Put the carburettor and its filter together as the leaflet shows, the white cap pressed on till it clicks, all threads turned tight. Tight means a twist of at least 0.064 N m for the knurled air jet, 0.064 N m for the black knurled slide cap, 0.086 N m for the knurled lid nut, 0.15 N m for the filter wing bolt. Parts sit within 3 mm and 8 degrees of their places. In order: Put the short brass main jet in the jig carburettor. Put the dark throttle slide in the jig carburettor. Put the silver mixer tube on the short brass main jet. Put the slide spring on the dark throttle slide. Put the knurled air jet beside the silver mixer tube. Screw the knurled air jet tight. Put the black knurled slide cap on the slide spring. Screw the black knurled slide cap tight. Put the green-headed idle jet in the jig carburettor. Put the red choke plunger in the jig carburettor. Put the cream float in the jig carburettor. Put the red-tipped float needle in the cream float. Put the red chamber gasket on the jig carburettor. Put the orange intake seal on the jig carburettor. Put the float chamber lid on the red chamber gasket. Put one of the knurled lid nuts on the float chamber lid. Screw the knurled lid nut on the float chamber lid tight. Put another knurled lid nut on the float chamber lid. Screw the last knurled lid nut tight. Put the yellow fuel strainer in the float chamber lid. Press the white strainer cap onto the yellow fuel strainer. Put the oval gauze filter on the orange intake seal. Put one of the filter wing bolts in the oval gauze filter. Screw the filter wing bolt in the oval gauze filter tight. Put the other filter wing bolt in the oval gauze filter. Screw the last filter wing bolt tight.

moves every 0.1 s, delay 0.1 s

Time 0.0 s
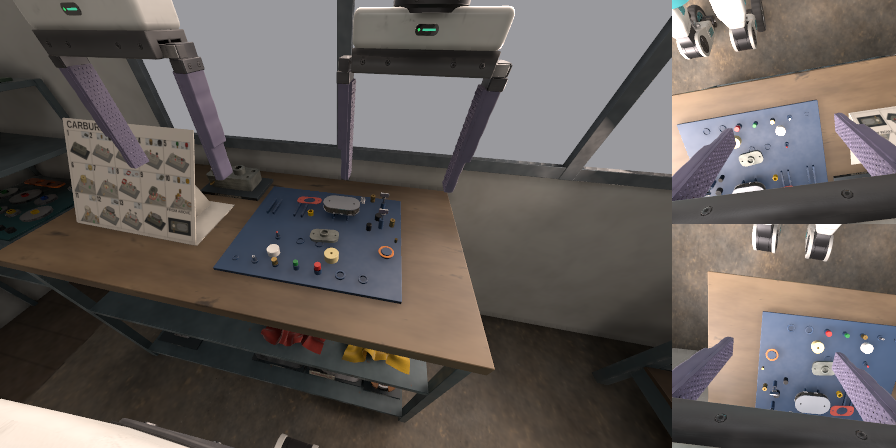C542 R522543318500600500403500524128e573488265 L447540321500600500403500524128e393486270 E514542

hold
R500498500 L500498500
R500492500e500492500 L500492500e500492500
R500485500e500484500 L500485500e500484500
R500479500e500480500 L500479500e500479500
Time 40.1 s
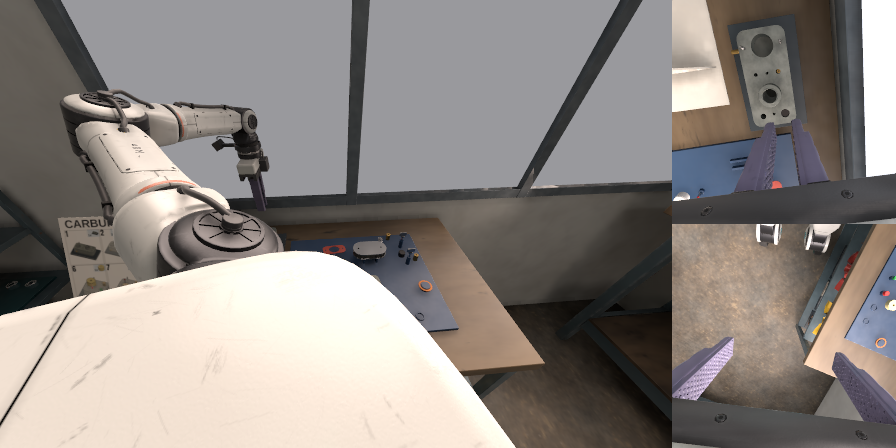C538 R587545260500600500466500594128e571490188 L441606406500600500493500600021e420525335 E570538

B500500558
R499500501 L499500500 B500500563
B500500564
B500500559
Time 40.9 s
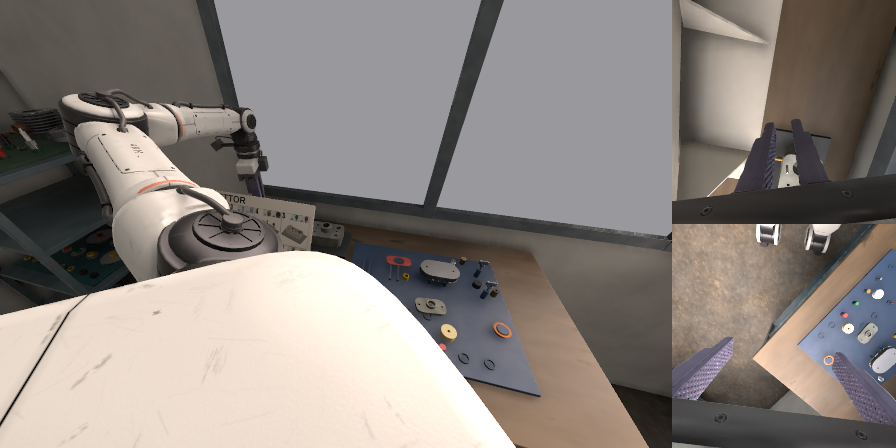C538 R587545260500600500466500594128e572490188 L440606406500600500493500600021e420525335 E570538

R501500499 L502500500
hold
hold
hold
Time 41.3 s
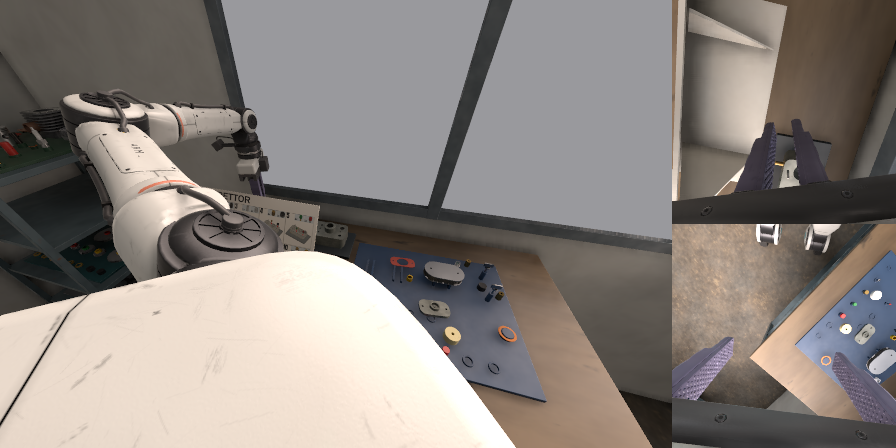C538 R587545260500600500466500594128e571490188 L441606406500600500493500600021e420525335 E570538

L503494500
L507489499500500500497
L520486496500501500500
L534485494500502500500
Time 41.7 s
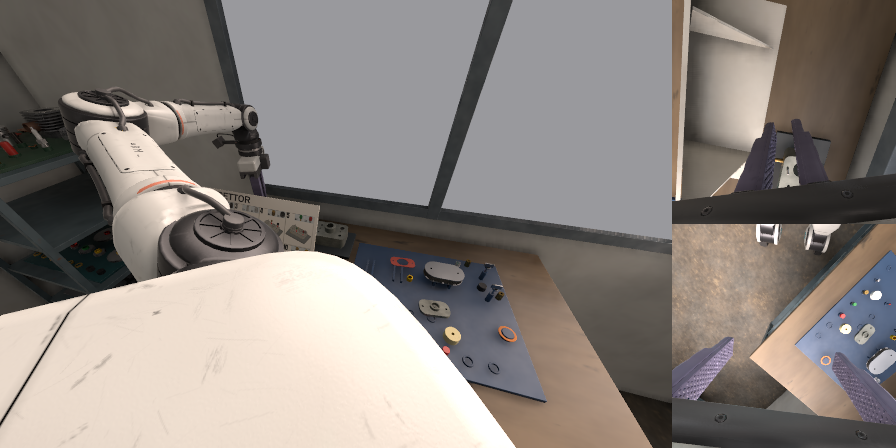C538 R587545260500600500466500594128e572490188 L442603406500600500493500600021e420524335 E570538

L543489491500503500500
L548494488500504500500
L550497485499504500500
L550499483499503499500
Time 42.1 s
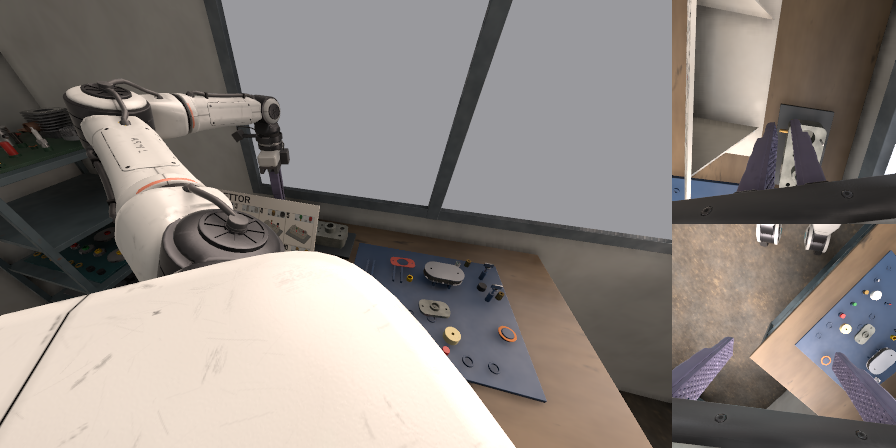C538 R587545260500600500466500594128e571490188 L460598402499600501498499600018e423523337 E570538

L549502481500503499500
L548504479500504500500
L546505476500504500500
L544506473500503499500
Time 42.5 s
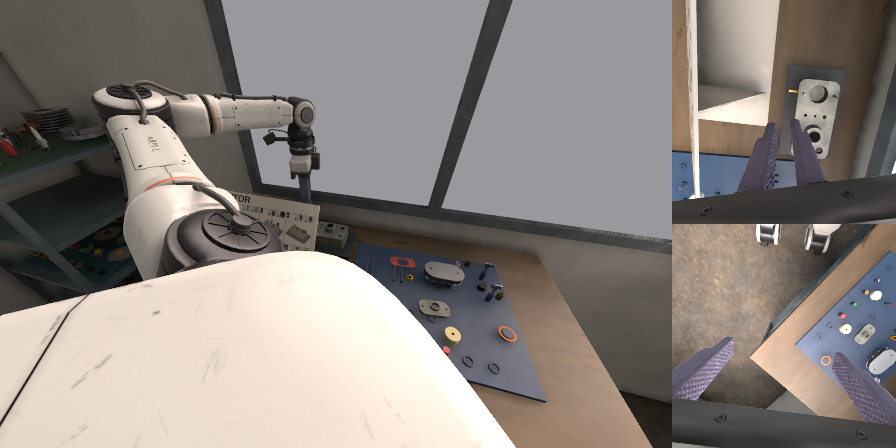C538 R587545260500600500466500594128e572490188 L482599393499600501503500600018e428524342 E570538

L543507470499503499500
L541508468499504500500
L538510466500504500500
L537511464500504499500
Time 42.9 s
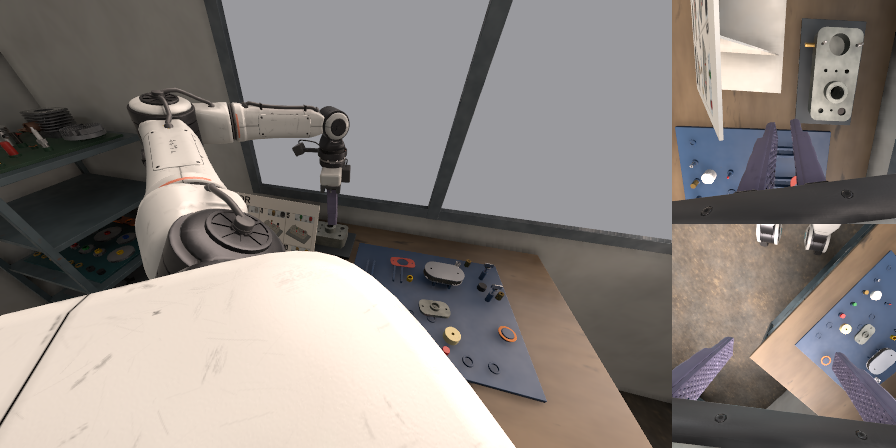C538 R587545260500600500466500594128e572490188 L501602380499600500509500600018e434527347 E570538

L535511462499504499500
L531512460499503500500
L529513459500503500500
L527514458500504499500
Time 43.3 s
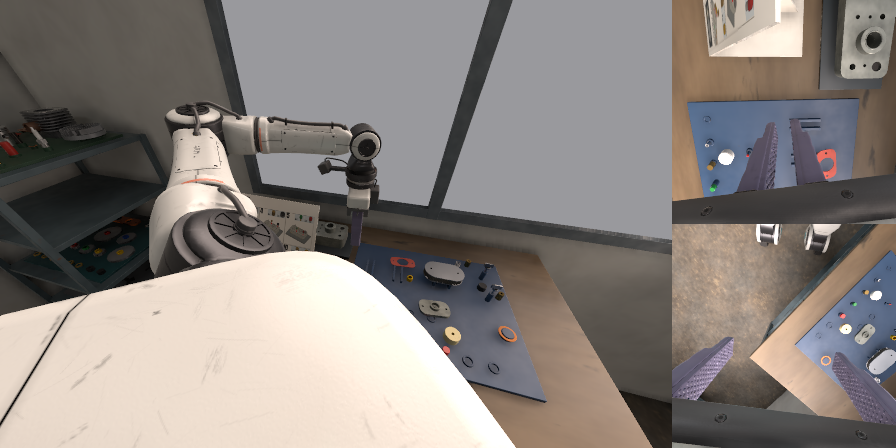C538 R587545260500600500466500594128e571490188 L516607363499600500514500599018e443533353 E570538

L525516456499504499500
L522517456499504500500
L520519456500504500500
L518521457500503500500
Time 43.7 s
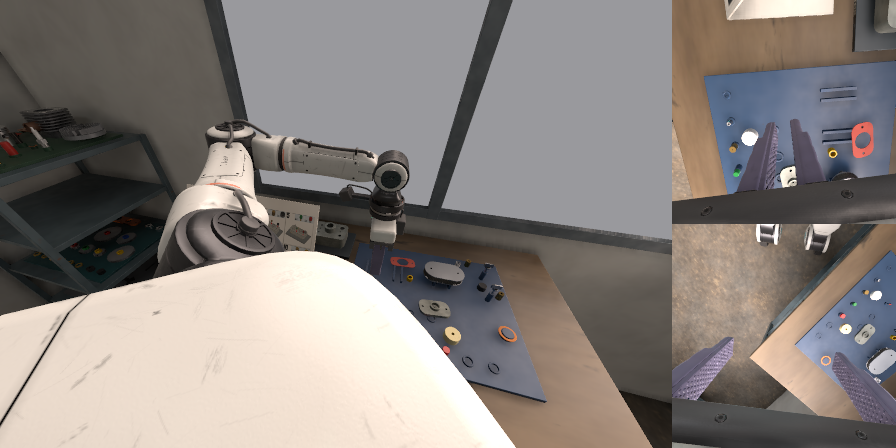C538 R587545260500600500466500594128e572490188 L527614343500600500520500598018e454541358 E570538

L514525462499503500500
L510526470499503499500e522517501
L505522482e513509500
L502515494
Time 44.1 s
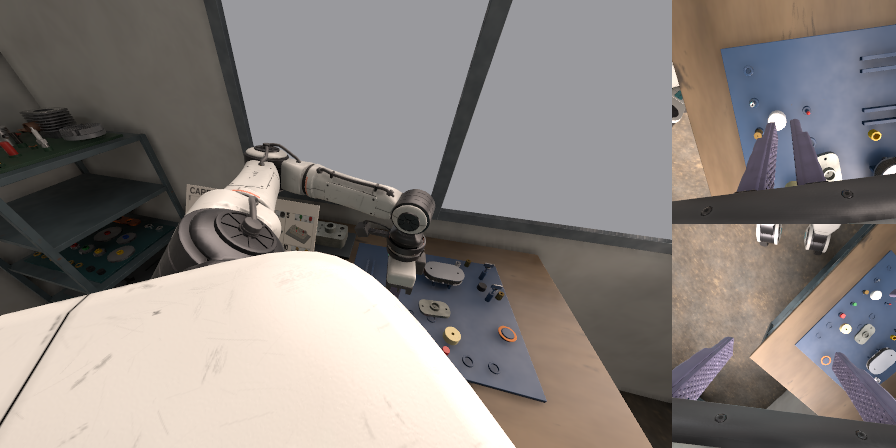C538 R587545260500600500466500594128e571490188 L534625327500600500525500597018e467551359 E570538

L500508499
hold
hold
L496500497500501500500
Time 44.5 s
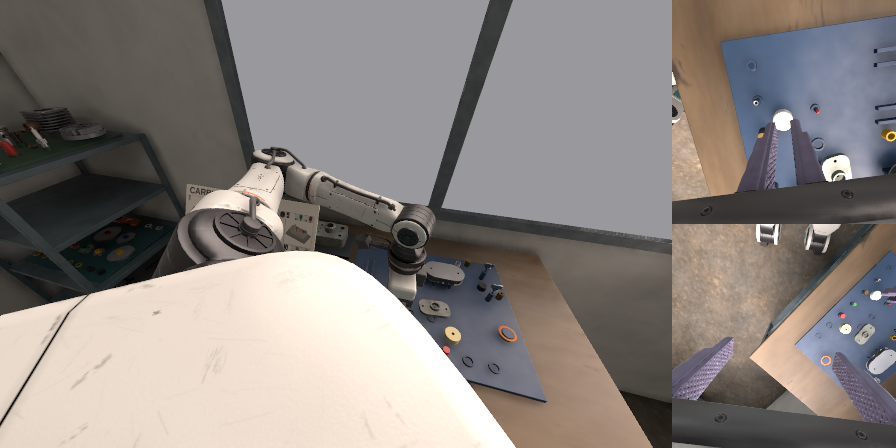C538 R587545260500600500466500594128e571490188 L534629325500600500525500597018e468553359 E570538

L490501492500502500500
L482506486500502500500
L477510483500503500500
L483511487
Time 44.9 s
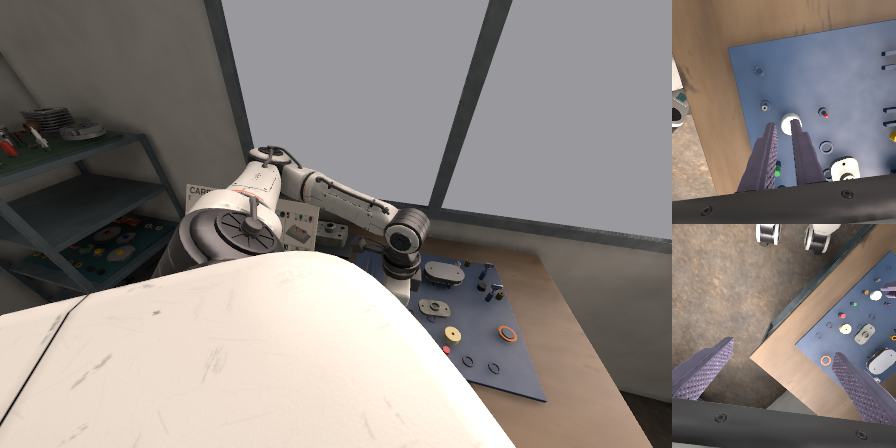C538 R587545260500600500466500594128e571490188 L530630321500600500527500596018e465552359 E570538

L491510493
L497506497
hold
L500500500
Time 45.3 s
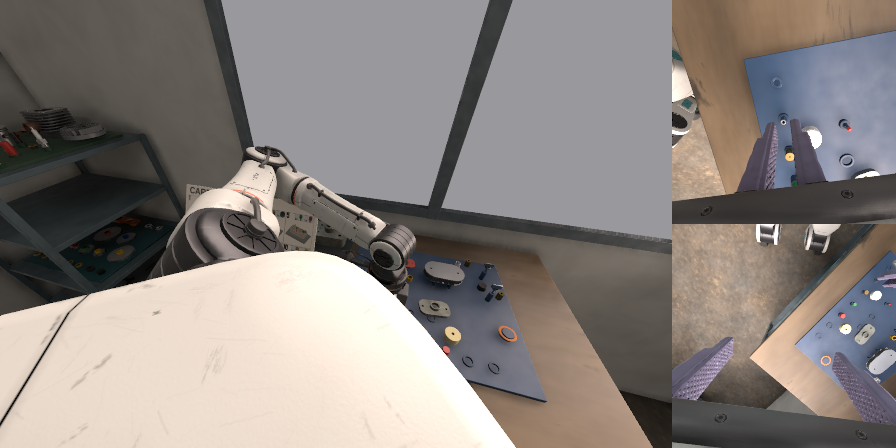C538 R587545260500600500466500594128e571490188 L525634318500600500529500596018e463552359 E570538

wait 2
L500505500500501501500
L499510500
L499514500500500500500
L500515500
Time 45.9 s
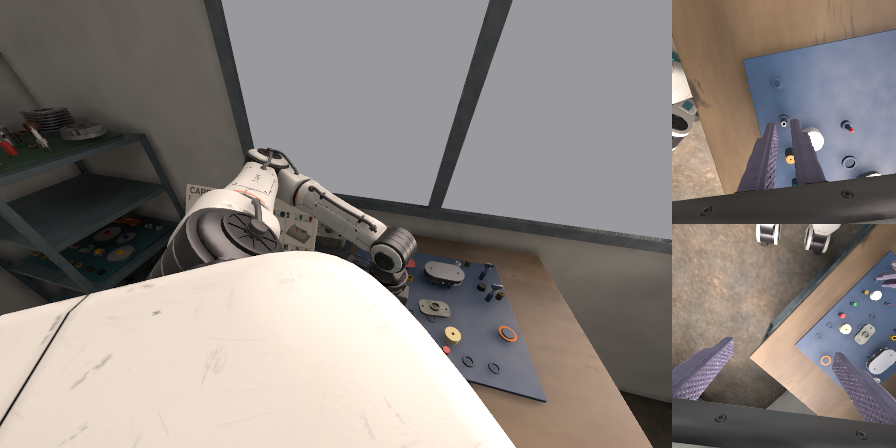C538 R587545260500600500466500594128e571490188 L525636318499600500530500595018e464553359 E570538

L500512500
L500507501
L500503500
hold
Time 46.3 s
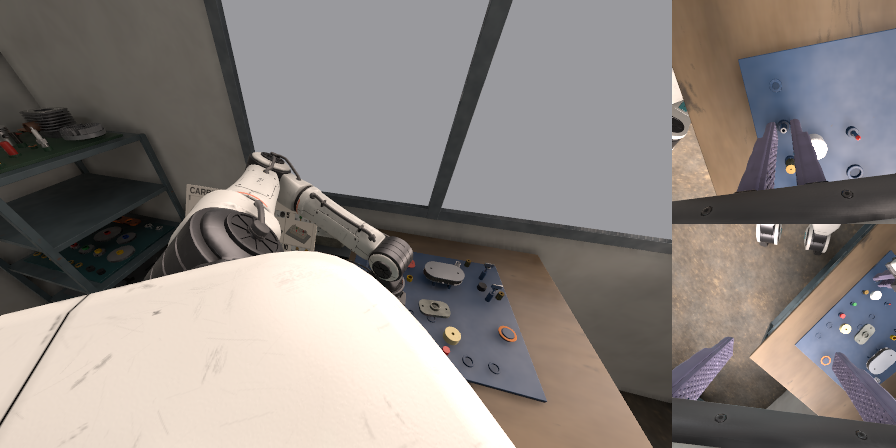C538 R587545260500600500466500594128e571490188 L524641318500600500530500596018e464555358 E570538

hold
L500500500500500500497
hold
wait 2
L500500500500500500497
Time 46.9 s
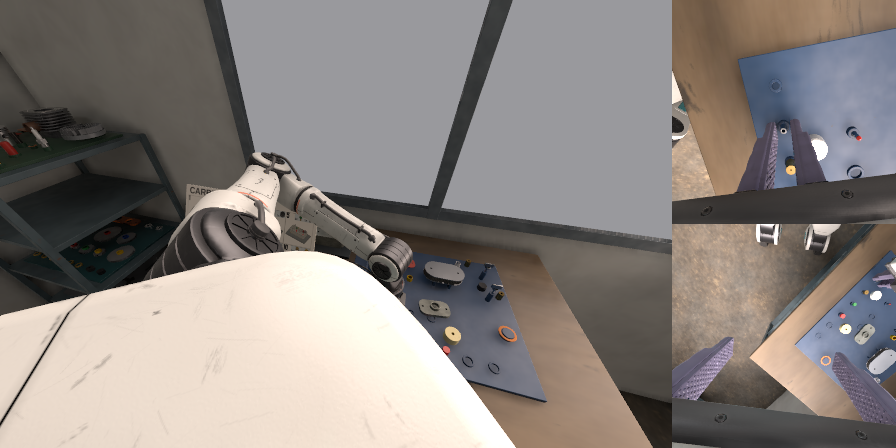C538 R587545260500600500466500594128e571490188 L524642318500600500530500596015e465555358 E570538

hold
L500500500500500500497
hold
L500500500500500500497
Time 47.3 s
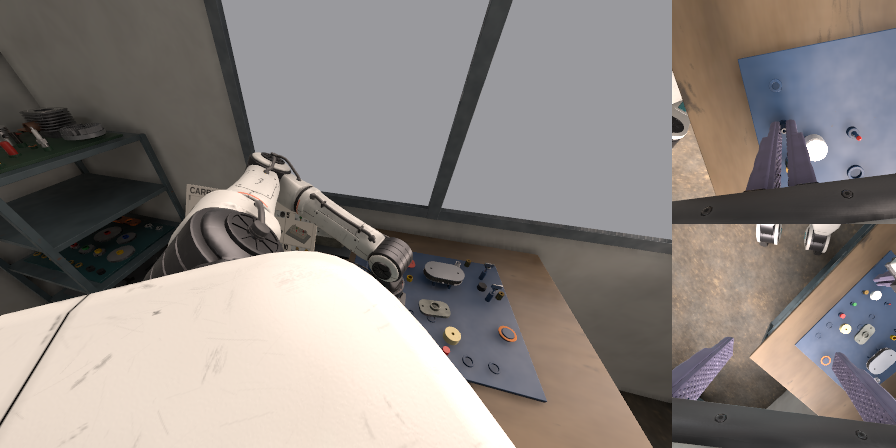C538 R587545260500600500466500594128e571490188 L524642318500600500530500596008e465555358 E570538

hold
hold
hold
L500494500
L500486502
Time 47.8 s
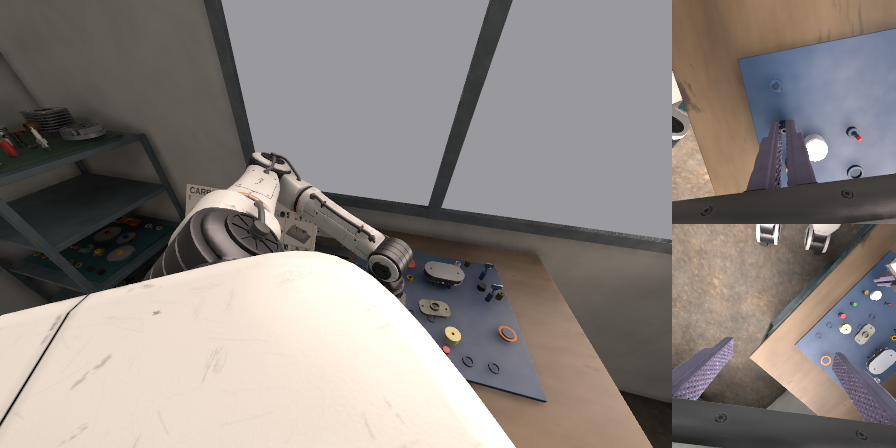C538 R587545260500600500466500594128e571490188 L524642318500600500530500596007e465555358 E570538

L504479514
L507475527
L509476539
L510480546
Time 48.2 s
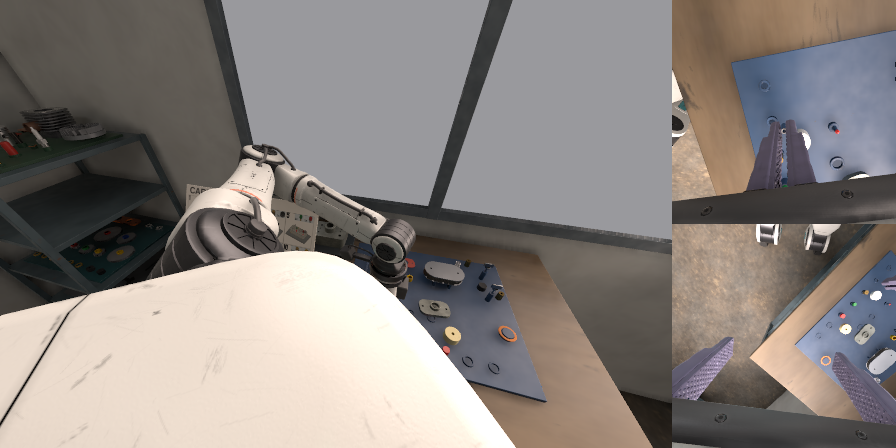C538 R587545260500600500466500594128e571490188 L526633324500600500530500596007e462550359 E570538

L508484550500501500500
L505486552
L501487552
L497489552
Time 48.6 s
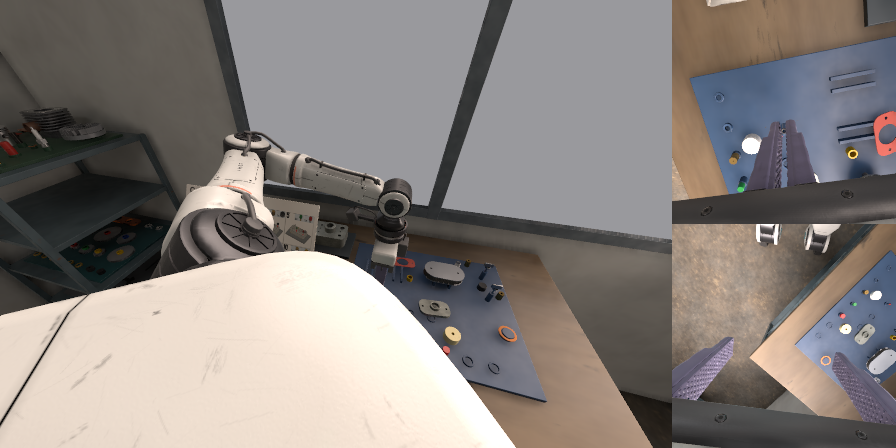C538 R587545260500600500466500594128e571490188 L530625346500600499530501595007e457544358 E570538

L493490552
L489492552
L484492551
L480493549
